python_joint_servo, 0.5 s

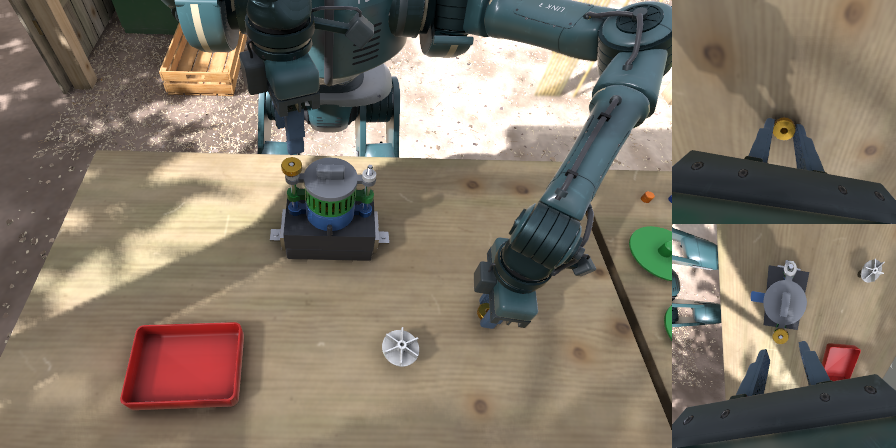R joints 147 15 -123 93 -35 80 125, 397 -48 251, 1 0 -100, 93 36 1, 42. L joints 110 38 -125 81 110 -71 117, 536 254 19, -1 0 -100, 99 -15 -1, 28. Torso joints 267. Base. Camera 822 7 640, -58 1 -81, -1 100 2
right.servo_j([2.573, 0.254, -2.148, 1.631, -0.618, 1.402, 2.190])
right.gripper.move(0.042)
left.servo_j([1.916, 0.660, -2.178, 1.421, 1.922, -1.246, 2.040])
left.gripper.move(0.028)
torso.move(0.267)
base.move(0.000, 0.000, 0.000)

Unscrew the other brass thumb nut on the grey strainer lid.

right.servo_j([2.591, 0.206, -2.273, 1.753, -0.587, 1.211, 2.586])
left.servo_j([1.910, 0.658, -2.178, 1.420, 1.925, -1.243, 2.038])
left.gripper.move(0.018)
